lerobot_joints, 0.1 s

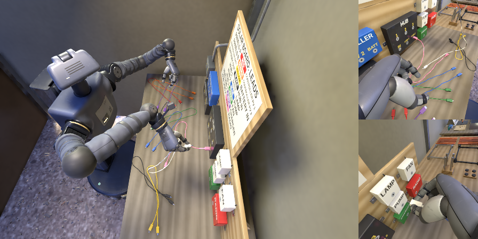R joints 139 28 -119 112 -106 86 -14, 578 -138 359, 68 23 -69, 32 -95 0, 0, tips 18 37 123, 17 60 125, 6 46 62, -10 43 56, -22 41 51. L joints 25 61 13 116 -70 96 -159, 387 289 272, -29 -49 -82, -87 50 1, 24, tips 15 -20 125, 16 -74 126, 6 -44 74, -10 -41 66, -21 -39 60. Torso joints 634. Base. Camera 584 -521 1116, -7 56 -83, 98 20 5
{"right_j1.pos": 138.9, "right_j2.pos": 27.7, "right_j3.pos": -118.8, "right_j4.pos": 112.5, "right_j5.pos": -106.4, "right_j6.pos": 86.1, "right_j7.pos": -14.1, "right_grip.pos": 0, "right_thumb_x.pos": 17.8, "right_thumb_y.pos": 37.4, "right_thumb_z.pos": 123.1, "right_index_x.pos": 16.7, "right_index_y.pos": 59.8, "right_index_z.pos": 124.7, "right_middle_x.pos": 6.5, "right_middle_y.pos": 45.6, "right_middle_z.pos": 62.2, "right_ring_x.pos": -10.2, "right_ring_y.pos": 43.0, "right_ring_z.pos": 55.6, "right_little_x.pos": -22.3, "right_little_y.pos": 41.4, "right_little_z.pos": 51.1, "left_j1.pos": 24.9, "left_j2.pos": 61.3, "left_j3.pos": 13.4, "left_j4.pos": 115.6, "left_j5.pos": -70.0, "left_j6.pos": 95.8, "left_j7.pos": -159.0, "left_grip.pos": 25, "left_thumb_x.pos": 15.4, "left_thumb_y.pos": -19.7, "left_thumb_z.pos": 124.7, "left_index_x.pos": 15.6, "left_index_y.pos": -73.8, "left_index_z.pos": 125.8, "left_middle_x.pos": 6.5, "left_middle_y.pos": -43.9, "left_middle_z.pos": 74.1, "left_ring_x.pos": -9.9, "left_ring_y.pos": -40.6, "left_ring_z.pos": 65.5, "left_little_x.pos": -21.4, "left_little_y.pos": -38.7, "left_little_z.pos": 59.9, "t1.pos": 633.9, "forward.pos": 0.0, "left.pos": 0.0, "turn_left.pos": 0.0}

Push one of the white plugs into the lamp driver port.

{"right_j1.pos": 132.4, "right_j2.pos": 22.6, "right_j3.pos": -122.4, "right_j4.pos": 101.8, "right_j5.pos": -105.0, "right_j6.pos": 87.8, "right_j7.pos": -13.5, "right_grip.pos": 0, "right_thumb_x.pos": 18.0, "right_thumb_y.pos": 63.6, "right_thumb_z.pos": 110.2, "right_index_x.pos": 21.1, "right_index_y.pos": 32.3, "right_index_z.pos": 111.0, "right_middle_x.pos": 6.4, "right_middle_y.pos": 45.6, "right_middle_z.pos": 62.2, "right_ring_x.pos": -10.5, "right_ring_y.pos": 42.5, "right_ring_z.pos": 56.0, "right_little_x.pos": -21.9, "right_little_y.pos": 41.4, "right_little_z.pos": 51.3, "left_j1.pos": 24.9, "left_j2.pos": 61.3, "left_j3.pos": 13.3, "left_j4.pos": 115.5, "left_j5.pos": -70.0, "left_j6.pos": 95.8, "left_j7.pos": -159.0, "left_grip.pos": 25, "left_thumb_x.pos": 15.3, "left_thumb_y.pos": -18.9, "left_thumb_z.pos": 124.7, "left_index_x.pos": 15.5, "left_index_y.pos": -73.7, "left_index_z.pos": 125.8, "left_middle_x.pos": 6.5, "left_middle_y.pos": -43.9, "left_middle_z.pos": 74.2, "left_ring_x.pos": -9.9, "left_ring_y.pos": -40.7, "left_ring_z.pos": 65.2, "left_little_x.pos": -21.2, "left_little_y.pos": -38.7, "left_little_z.pos": 59.9, "t1.pos": 633.9, "forward.pos": 0.0, "left.pos": 0.0, "turn_left.pos": 0.0}
